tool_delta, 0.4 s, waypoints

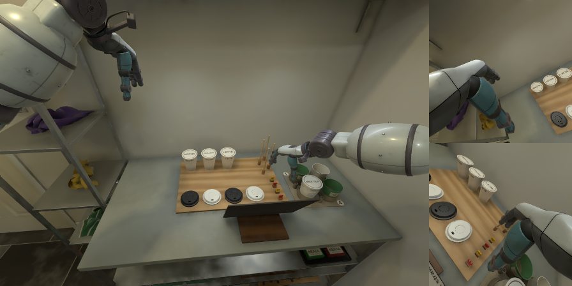R 332 586 598, 1 100 2, -46 -1 89, 108, tips 21 -6 153, 34 122 155, 9 122 155. L -277 184 574, 0 100 0, 12 0 -99, 119, tips 22 14 152, 30 -130 154, 6 -130 154. Base. Camera 746, 0 58 81, 100 0 0

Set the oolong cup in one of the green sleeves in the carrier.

R604616494500500511500t500500500i500500500m500500500 L500500500 B500500500
